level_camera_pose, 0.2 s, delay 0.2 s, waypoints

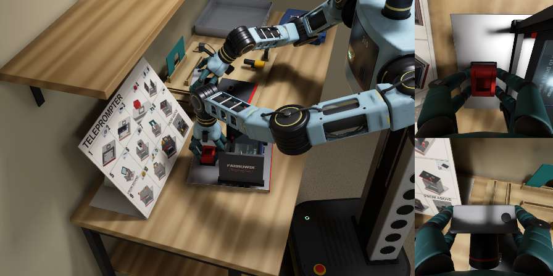R -75 886 1199, -66 75 9, 13 0 99, 94, tips 19 -54 131, 19 56 132, -19 55 132, -19 -55 132. L -49 977 945, -1 100 -1, 99 1 -16, 33, tips 19 24 130, 19 -25 131, -19 -26 131, -19 24 131. Base. Camera 1024, -4 69 72, 100 5 0
R481721550434575509513500599094t500500500i500500500m500500500r500500500 L488744486499600499599501484033t500500500i500500500m500500500r500500500 B500500500

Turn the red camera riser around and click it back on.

R481721550434575510514500599079t501535499i499445493m499445492r499555492 L488748486499600499599501484018t500471486i500545473m500545474r500458474 B500500501
